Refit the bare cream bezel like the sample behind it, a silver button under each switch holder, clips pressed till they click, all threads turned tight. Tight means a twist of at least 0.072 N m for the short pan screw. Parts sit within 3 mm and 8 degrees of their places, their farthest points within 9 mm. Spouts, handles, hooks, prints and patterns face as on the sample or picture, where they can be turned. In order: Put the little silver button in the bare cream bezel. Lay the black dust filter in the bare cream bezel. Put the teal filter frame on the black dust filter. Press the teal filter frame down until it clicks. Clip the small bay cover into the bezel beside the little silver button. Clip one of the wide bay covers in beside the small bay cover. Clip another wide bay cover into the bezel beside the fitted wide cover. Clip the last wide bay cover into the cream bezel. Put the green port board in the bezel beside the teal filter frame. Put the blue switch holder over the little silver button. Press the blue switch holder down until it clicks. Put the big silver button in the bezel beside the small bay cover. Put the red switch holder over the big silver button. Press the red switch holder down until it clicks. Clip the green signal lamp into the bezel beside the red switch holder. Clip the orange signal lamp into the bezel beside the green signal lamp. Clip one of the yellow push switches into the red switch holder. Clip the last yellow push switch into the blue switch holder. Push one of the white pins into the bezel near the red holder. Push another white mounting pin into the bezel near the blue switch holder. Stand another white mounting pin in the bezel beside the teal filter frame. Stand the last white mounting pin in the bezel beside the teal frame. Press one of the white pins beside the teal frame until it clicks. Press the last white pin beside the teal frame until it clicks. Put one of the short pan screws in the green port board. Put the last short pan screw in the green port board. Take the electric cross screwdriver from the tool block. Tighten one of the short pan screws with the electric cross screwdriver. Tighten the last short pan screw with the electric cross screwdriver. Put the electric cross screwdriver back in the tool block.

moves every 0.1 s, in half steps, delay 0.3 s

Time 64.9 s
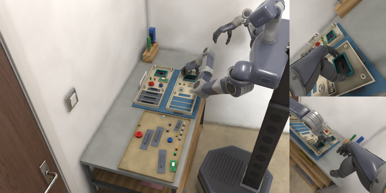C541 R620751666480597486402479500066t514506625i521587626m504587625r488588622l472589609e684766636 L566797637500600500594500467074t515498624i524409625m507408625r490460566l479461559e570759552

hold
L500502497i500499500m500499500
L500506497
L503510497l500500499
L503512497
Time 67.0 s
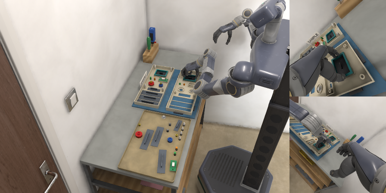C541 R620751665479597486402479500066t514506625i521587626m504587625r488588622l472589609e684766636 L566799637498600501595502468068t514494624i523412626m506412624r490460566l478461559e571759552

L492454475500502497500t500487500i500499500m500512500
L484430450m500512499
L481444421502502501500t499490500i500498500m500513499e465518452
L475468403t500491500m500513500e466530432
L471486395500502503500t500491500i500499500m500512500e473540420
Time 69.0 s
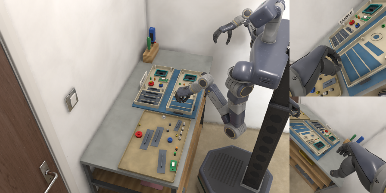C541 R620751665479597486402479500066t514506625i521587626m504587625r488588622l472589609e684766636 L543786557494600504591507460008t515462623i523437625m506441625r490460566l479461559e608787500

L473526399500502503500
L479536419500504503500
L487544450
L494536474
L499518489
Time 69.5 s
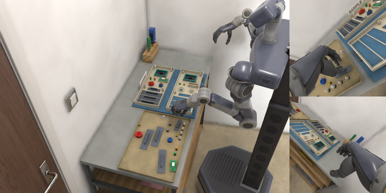C541 R620751665480597486402479500066t514506625i521587626m504587625r488588622l472589609e684766637 L536790533491600504591510459014t515467624i523439625m506439625r490460566l479461560e628782512

hold
hold
hold
L500512497500498500500
L500526497
L501530498
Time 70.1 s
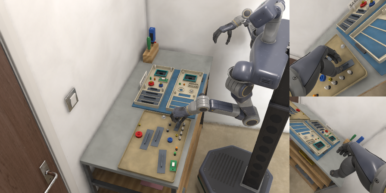C541 R620751666480597486402479500066t514506625i521587626m504587625r488588622l472589609e684766637 L535796528491600504590510458014t515467624i523439625m506439625r490460566l479461560e631780516

L501524498
L503514497
hold
hold
L500500497t500495500i500504500m500503500
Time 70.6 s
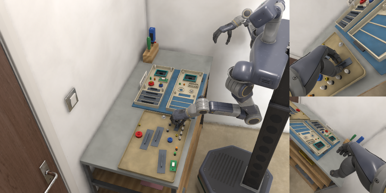C541 R620751666480597486402479500066t514506625i521587626m504587625r488588622l472589609e684766637 L535802528491600504590510459014t515467624i523439625m506439625r490460566l479461560e634778517

Lt500494500i500505500m500504500
Li500505500m500504500
Lt500495500i500505500m500504500
Lt500499500i500505500m500504500
Lt500500499i500500499m500505500
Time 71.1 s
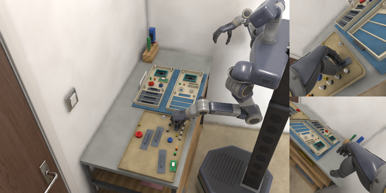C541 R620751666480597486402479500066t514506625i521587626m504587625r488588622l472589609e684766637 L535803528491600504590510459006t515463624i523443625m506442625r490460566l479461560e634778517

Lt500495498i500503499m500501499l500500499
Lt501488496i499504498m500502498r500500498l500500498
Li499505498r500500497l501500497
Lt501489497i498506498m499504498r500500497
Lt501489497i498507498m499505498r500500497l501499497
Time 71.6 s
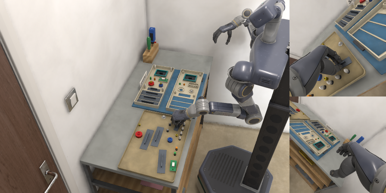C541 R620751666480597486402479500066t514506625i521587626m504587625r488588622l472589609e684766637 L535802528491600504590510459002t515462624i524445625m506445625r490460566l478461560e634778517

Lt501488496m499506498r500500497
Lt502487495i499508497m500506497r500500497l500500498
Lt502486495i499509497m500507497r500500497l500500498
Lt502485494i498509496l500500498
L501490498
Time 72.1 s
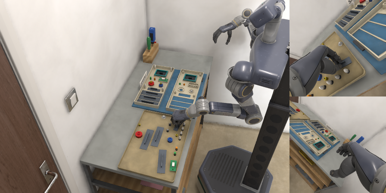C541 R620751666480597486402479500066t514506625i521587626m504587625r488588622l472589609e684766637 L535802528491600504590510459000t515460624i523446626m506445625r490460561l479460555e634778517

L501472498t502484493m499507496r500499498l500499498
L500454503502506501500
L502444513502516501500
L506446526500526500500t502484494m500506497r500499499l500499499
L510456540500534500500
L512468547500536500500
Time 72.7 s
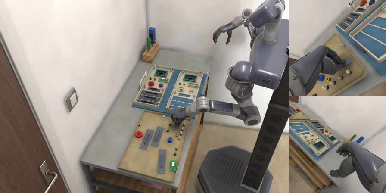C541 R620751666480597486402479500066t514506625i521587626m504587625r488588622l472589609e684766637 L535797529491599504590510457000t515460624i523446625m506445624r490459558l478459552e632780515

L516478553501536498500r499499499
L516486555501534498500
L515492557500534500500
L515496560500536500500
L515498560503536500500
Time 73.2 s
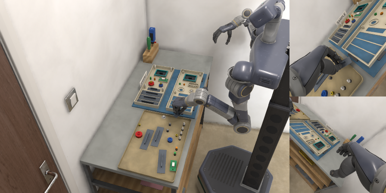C541 R620751666480597486402479500066t514506625i521587626m504587625r488588622l472589609e684766637 L538786540492599507573510433000t515460624i523446625m506445624r490458557l478458551e618785506

L515498557503534500500
L515498557500534500500
L516498558500536500500
L515500560503536500500e435494481
L515500560503534500500
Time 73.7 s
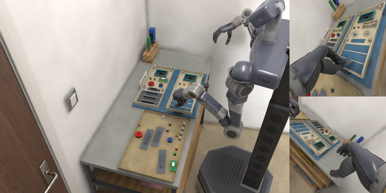C541 R620751666480597486402479500066t514506625i521587626m504587625r488588622l472589609e684766636 L542785557495600509547510412000t515460624i523446625m506445624r490458556l478458551e605787500

L515500557501534498500
L516500558500534500500
L516504558502534501500
L516508558503536500500
L515512557503536500500
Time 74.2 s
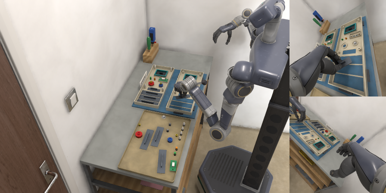C541 R620751665480597486402479500066t514506625i521587626m504587625r488588622l472589609e684766636 L546786574499600509516509402000t515460624i523446625m506445624r490458556l478458551e585785496

L513520553503534500500
L512530544502532501500
L508538531500528500500
L504544514501520498500
L502536501503510500500
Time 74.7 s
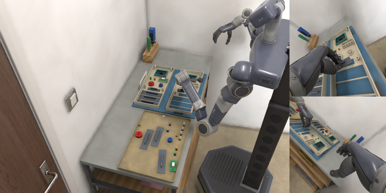C541 R620751666480597486402479500066t514506625i521587626m504587625r488588622l472589609e684766636 L550789590502600510483510402000t515460624i523446625m506445624r490458556l478458551e570780500

Li498510496r500499499
L501502496
hold
hold
L501502498493498502500
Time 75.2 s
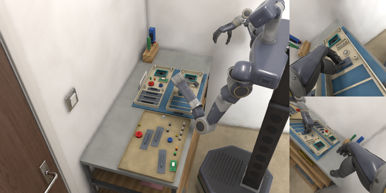C541 R620751666480597486402479500066t514506625i521587626m504587625r488588622l472589609e684766636 L552798594503599510468510406000t515460624i523446625m506445624r490458556l478458551e568779502

L501506498487496502500
L501510498489496501500
L501512498493498502500
L500510497
L500508497
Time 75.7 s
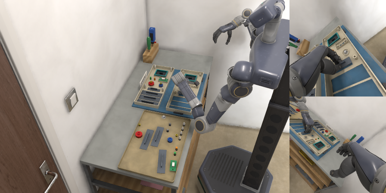C541 R620751666480597486402479500066t514506625i521587626m504587625r488588622l472589609e684766636 L552799594502600505469505405000t515460624i523446625m506445624r490457556l478458551e567778503

L500506500
L500504500
L500502497
L502502494
L501502496
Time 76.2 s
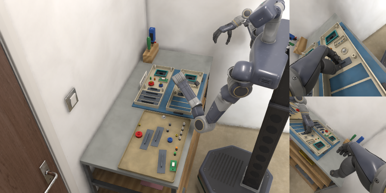C541 R620751665480597486402479500066t514506625i521587626m504587625r488588622l472589609e684766636 L552801594501600502470502405000t515460624i523446625m506445624r490457556l478458551e567778503

L500502497t502485495
hold
hold
L500508497t504472487i496517493m499512494r500500501l501500501
L498514496t507457472i494525486m498520487
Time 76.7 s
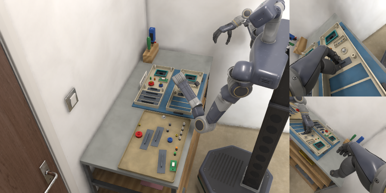C541 R620751666479597486402479500066t514506625i521587626m504587625r488588622l472589609e684766636 L552802594501600502470502405000t515460624i523446625m506445624r490457556l478458551e567779503

L498520496t509452466i495529483m498523485
L497524495t510452465i497529482e504502493
L500524494t509452464i495526485m498523485r500500499l500500499
hold
hold
L500510497
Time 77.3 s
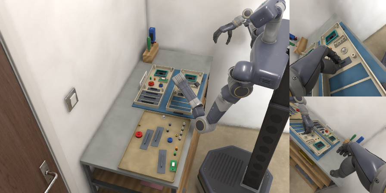C541 R620751665479597486402479500066t514506625i521587626m504587625r488588622l472589609e684766636 L551802594501600503470503405000t516458624i523447625m507446624r490457557l479458552e567778502

L501498498t506461476i496520489m499518489
L501496498t502485494i499507497m500507497
Lt500501500i500499500m500499500
Lt500502500i500498500m500498500
Lt500503500i500497500m500497500
